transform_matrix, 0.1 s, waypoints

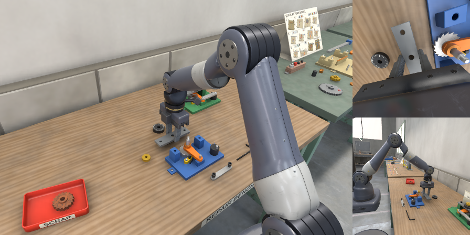R 569 -74 37, 0 0 -100, -100 -3 0, 35. Base. Camera 14 365 641, 63 -51 -59, -60 -80 5
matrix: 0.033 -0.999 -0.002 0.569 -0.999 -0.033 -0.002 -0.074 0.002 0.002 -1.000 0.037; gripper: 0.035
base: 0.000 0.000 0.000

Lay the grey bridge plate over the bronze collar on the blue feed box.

matrix: 0.022 -1.000 0.001 0.552 -1.000 -0.022 0.000 -0.074 0.000 -0.001 -1.000 0.103; gripper: 0.000
base: 0.000 0.001 0.000
